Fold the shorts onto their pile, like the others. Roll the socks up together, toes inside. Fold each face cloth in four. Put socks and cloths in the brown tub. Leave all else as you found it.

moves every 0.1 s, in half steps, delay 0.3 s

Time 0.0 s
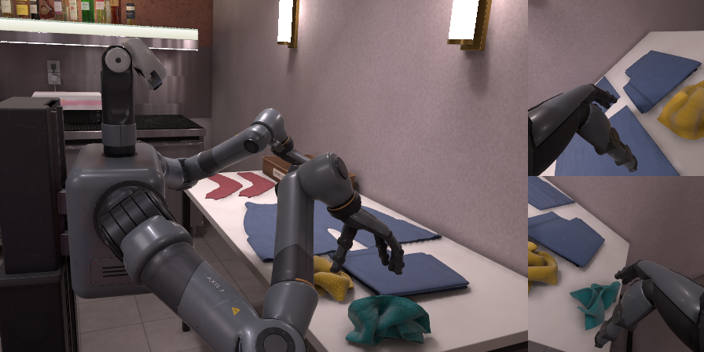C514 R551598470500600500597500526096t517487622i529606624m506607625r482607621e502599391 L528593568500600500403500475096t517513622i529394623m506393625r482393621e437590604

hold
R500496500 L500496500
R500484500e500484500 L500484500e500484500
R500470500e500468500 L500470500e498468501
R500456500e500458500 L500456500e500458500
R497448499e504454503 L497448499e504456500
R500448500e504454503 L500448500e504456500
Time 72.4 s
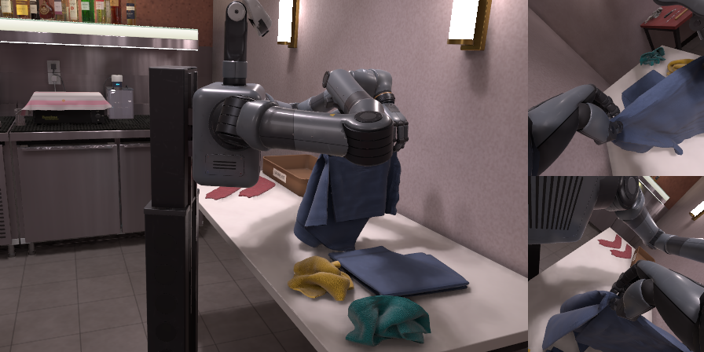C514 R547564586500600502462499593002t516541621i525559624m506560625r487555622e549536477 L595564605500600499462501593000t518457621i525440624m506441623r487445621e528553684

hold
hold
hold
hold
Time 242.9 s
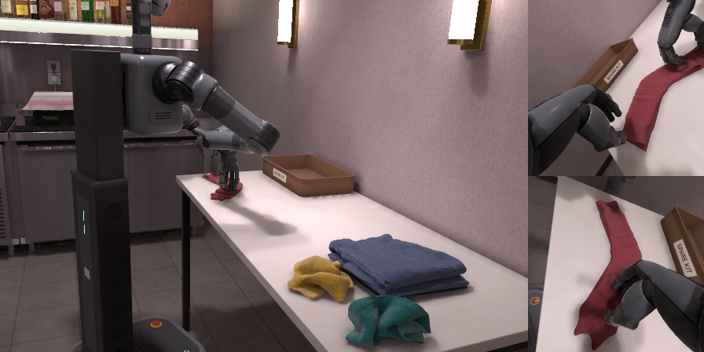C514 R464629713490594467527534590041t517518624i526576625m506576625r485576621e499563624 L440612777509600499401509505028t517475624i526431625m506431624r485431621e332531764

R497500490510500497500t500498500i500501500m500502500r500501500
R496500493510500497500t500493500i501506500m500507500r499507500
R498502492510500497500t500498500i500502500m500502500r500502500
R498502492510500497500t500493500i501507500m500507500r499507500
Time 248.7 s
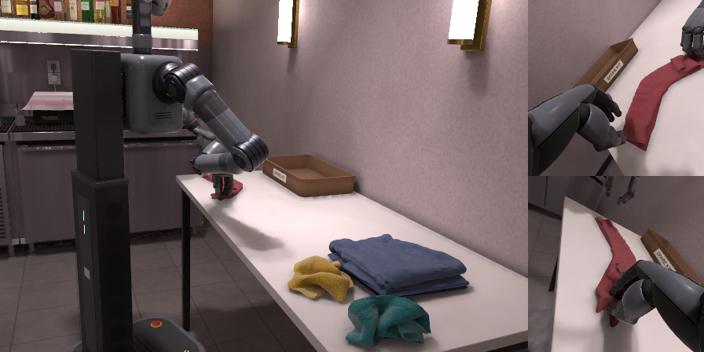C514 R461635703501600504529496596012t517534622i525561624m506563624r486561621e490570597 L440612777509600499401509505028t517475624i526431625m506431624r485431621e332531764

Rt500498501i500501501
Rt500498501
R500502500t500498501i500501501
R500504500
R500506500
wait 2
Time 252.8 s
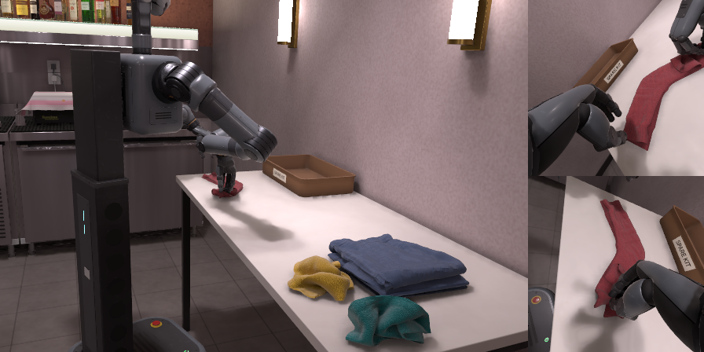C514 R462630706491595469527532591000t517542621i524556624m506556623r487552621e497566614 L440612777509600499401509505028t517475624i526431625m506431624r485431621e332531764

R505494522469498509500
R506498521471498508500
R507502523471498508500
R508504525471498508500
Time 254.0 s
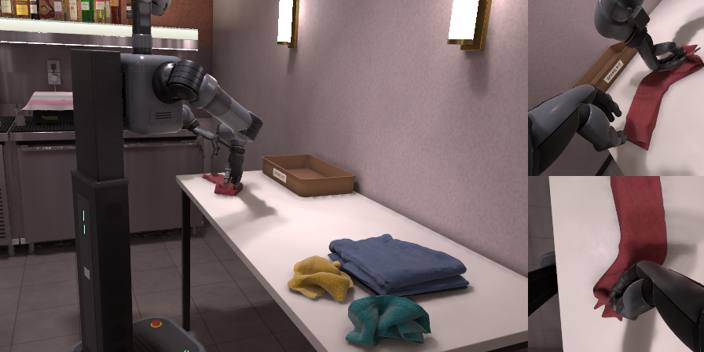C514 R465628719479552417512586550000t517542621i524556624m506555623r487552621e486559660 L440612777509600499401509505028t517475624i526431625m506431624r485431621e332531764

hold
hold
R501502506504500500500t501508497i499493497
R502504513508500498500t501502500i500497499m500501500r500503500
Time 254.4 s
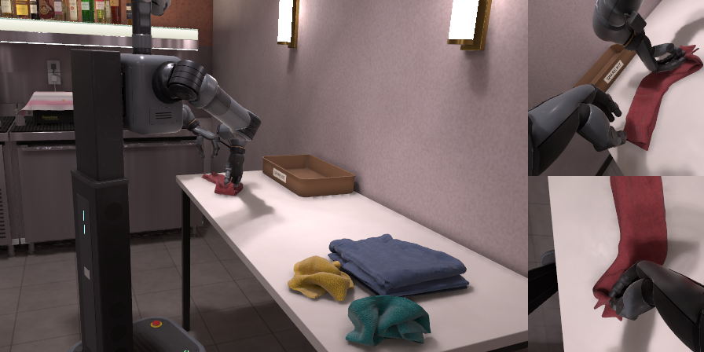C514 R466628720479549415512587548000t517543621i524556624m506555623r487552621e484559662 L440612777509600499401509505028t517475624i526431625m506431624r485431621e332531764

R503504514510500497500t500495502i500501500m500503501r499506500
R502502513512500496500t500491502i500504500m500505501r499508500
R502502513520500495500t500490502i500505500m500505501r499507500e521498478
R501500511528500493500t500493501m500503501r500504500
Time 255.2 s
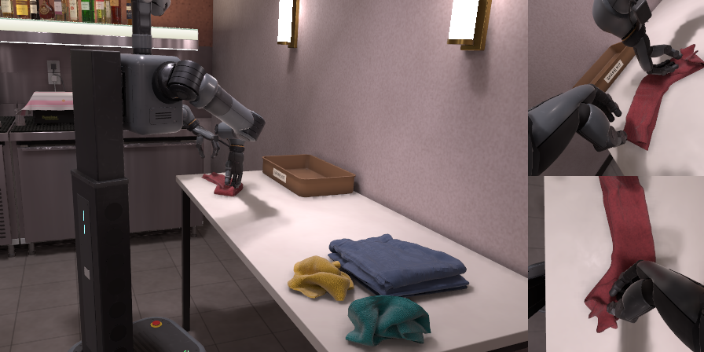C514 R467629725482566427516575564012t517533624i525561624m506561625r486561621e488559658 L440612777509600499401509505028t517475624i526431625m506431624r485431621e332531764

R500500504532500493500t500497500i500503500m500503500r500503500
R503500505534500492500t500497500m500503500
R502502504534500492500t500497500i500503500m500503500r500503500
R499502503532502493500t500497500
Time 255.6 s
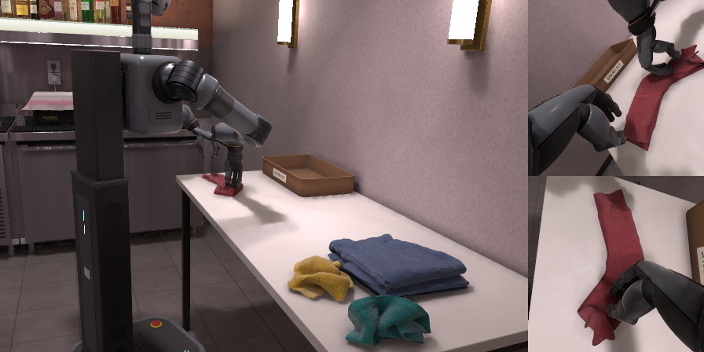C514 R467629726486582444519558579017t517530624i525564624m506563625r486564621e493561647 L440612777509600499401509505028t517475624i526431625m506431624r485431621e332531764

R499502503532502493500t500497500i500503500m500503500r500503500
R500502504532500493500t500497500
R502502504532500493500t500496500i500504500m500504500r500504500
R502504504532500493500t500497500i500502500m500502500
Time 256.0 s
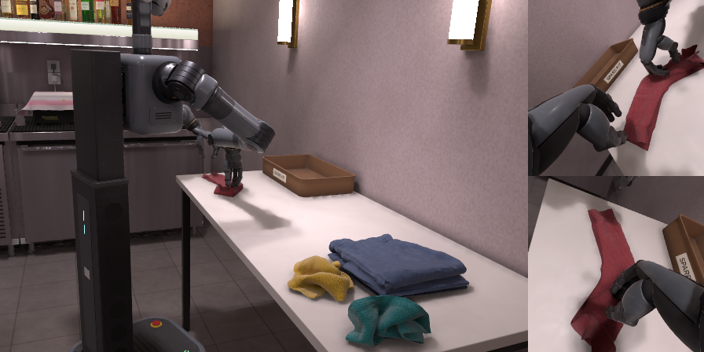C514 R468630729492595469523532592024t517527624i525567624m506567624r486567621e496564637 L440612777509600499401509505028t517475624i526431625m506431624r485431621e332531764

R500506504531500491500t500495500i500505500m500505500r500505500e491516460
R500504504528500493500
R501502502518500495500
hold
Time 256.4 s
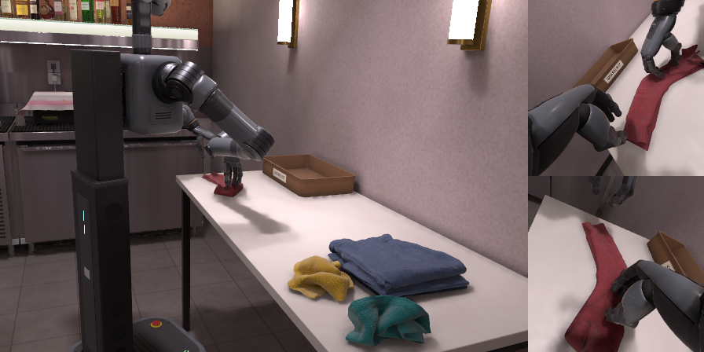C514 R468630730497599490524510597031t517523624i526570624m506570624r485571621e495568627 L440612777509600499401509505028t517475624i526431625m506431624r485431621e332531764

R501500502
hold
R501498502498500501500r500501500
R504486503490500503500
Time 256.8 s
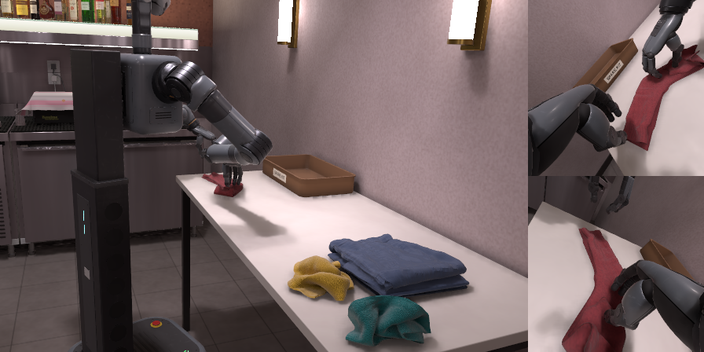C514 R468631731501600504524496597038t516520624i526574624m506574625r485574621e493570621 L440612777509600499401509505028t517475624i526431625m506431624r485431621e332531764

R505472502482502505500t500499500i500501500m500501500
R505468502476502505500
R504472498476502505500t500497500i500503500m500503500r500502500
R498476487480502505500
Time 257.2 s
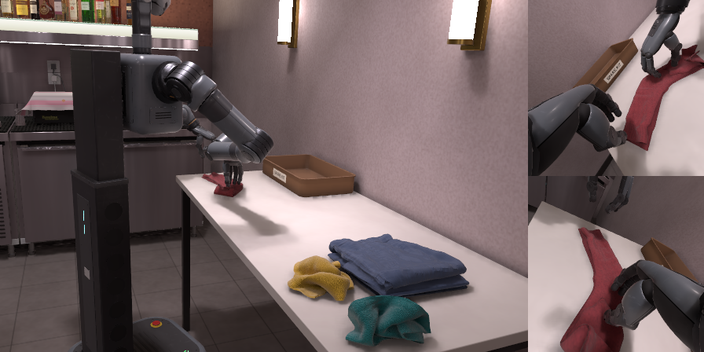C514 R469629731500600499524501597038t516519624i526574624m506574625r485575621e494569623 L440612777509600499401509505028t517475624i526431625m506431624r485431621e332531764

R495478476482502505500t500497500r500503500
R495482467484502504500t500497500i500503500m500503500r500503500
R492486462487502505500m500502500
R490494458t500495500i500505500m500504500r500504500
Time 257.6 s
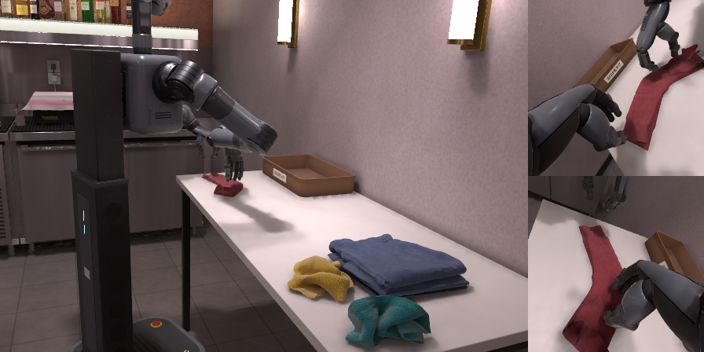C514 R469623729495598483526518595043t516517624i526577624m506577625r485576621e498564629 L440612777509600499401509505028t517475624i526431625m506431624r485431621e332531764

R489500461498502501500t500498500i500502500m500502500r500502500
R490504462502502499500t500495500i500505500m500505500r500505500
R489506465504502498500t501498500i500502500m500502500r500502500
R492508475507502496500t501494500i500505500m500505500r499506500
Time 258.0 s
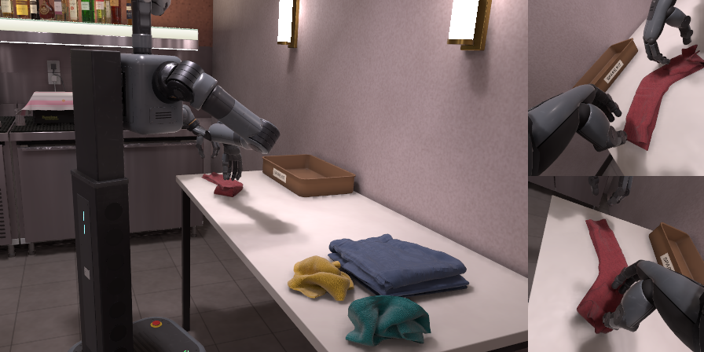C514 R467621721493597476526525593050t516513624i527580624m506580625r484580621e499562626 L440612777509600499401509505028t517475624i526431625m506431624r485431621e332531764

R495514480512502496500t500498500i500501500m500502500r500502500
R495520487516500496500t500495500i500504500m500505500r500505500
R496526488521500494500i500503500
R497528490523500493500e486514460
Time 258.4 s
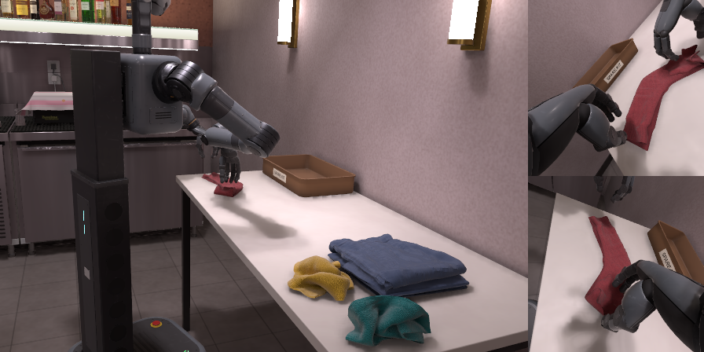C514 R465622715494598479528522593057t517510624i527583624m506583625r484583621e499564619 L440612777509600499401509505028t517475624i526431625m506431624r485431621e332531764

R498526492521500494500t500501500i500499500m500499500r500499500
R498524496520500495500i500499500
R499522498521500494500t500503500i500497500m500497500r500497500
R500520500521500494500t500504500m500499500
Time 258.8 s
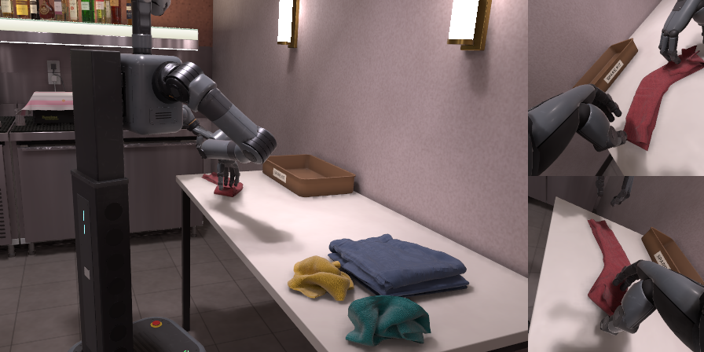C514 R465628712499600496529504596065t517506624i527587624m506588625r484588621e496567610 L440612777509600499401509505028t517475624i526431625m506431624r485431621e332531764

R500518500520500495500t500509500i500494500m500498500r500498500
R500510500512500496500t500502500i500498500r500496500
R500504500t500499500i500501500r500499500
Rt500496500i500502500
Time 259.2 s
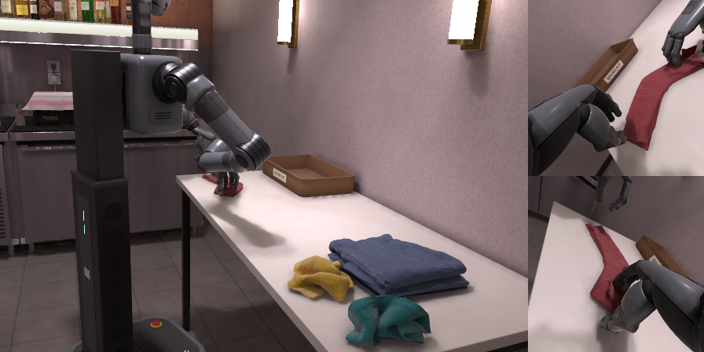C514 R464633713503599511529488595060t517509624i527585624m506586625r484585621e492571603 L440612777509600499401509505028t517475624i526431625m506431624r485431621e332531764

hold
Rr500501500
hold
R500500500t500502500i500498500m500497500r500498500
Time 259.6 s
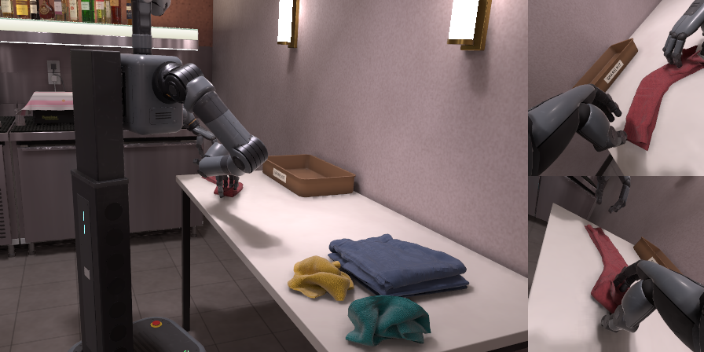C514 R465633713504599514528485595058t517510624i527584624m506584625r484584621e489572601 L440612777509600499401509505028t517475624i526431625m506431624r485431621e332531764

R501502502t500504500i500497500m500499500r501494500
R503502505498500501500t500502500m500498500r500498500
R504502507i500499500r500495500
R502502508498500501500t500505500i500497500m500497500r500496500
R501502506t501511499i500495500m500496499
R501502506498500501500i500494500r500497500
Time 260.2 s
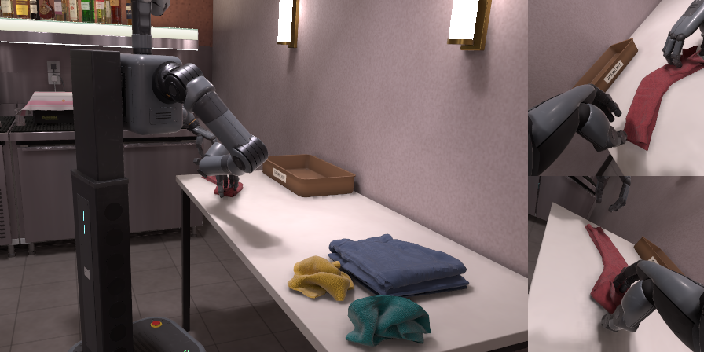C514 R465634714504599514529486595054t517511624i527581624m506583625r484580621e490572602 L440612777509600499401509505028t517475624i526431625m506431624r485431621e332531764

R503502505t501514498i499492499m500495499r500497500
R503502505t500509499m500495500r500495500
R503500505t500510499i499493499m500494500r500495500
R501500506t499498502i500498501m500498501r500496500
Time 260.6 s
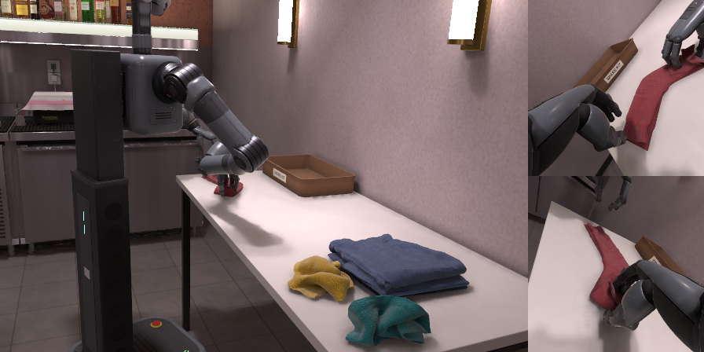C514 R465634715503599512529487595043t517519623i526577624m506579624r485576621e490572603 L440612777509600499401509505028t517475624i526431625m506431624r485431621e332531764

R501500506t499498502i500498501m500496501r500496500
R503500505t499499501i500498501m500496501r500495500
R503500505t500503500i500496500m500495500r500495500
R501500506t500505500i500495500m500495500r500495500
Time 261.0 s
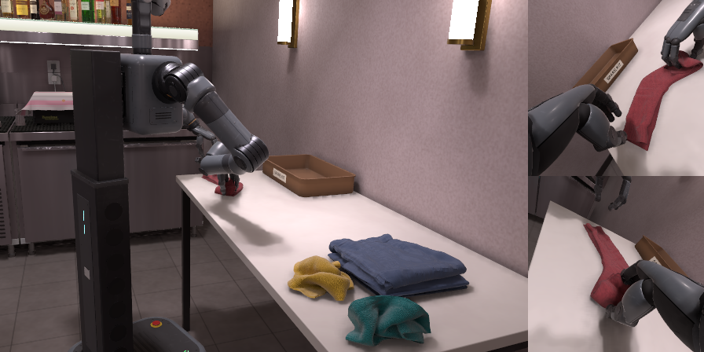C514 R465634716503599512529487595028t517527623i526570624m506574624r485571621e490572605 L440612777509600499401509505028t517475624i526431625m506431624r485431621e332531764

R502498508496500500500i500495500m500495500r500496500
R504498509488500504500t500504500i500496500m500495500r500495500
R504498509485500505500t500504500i500495500m500495500r500496500
R502496508486500503500t500505500i500495500m500495500r500495500
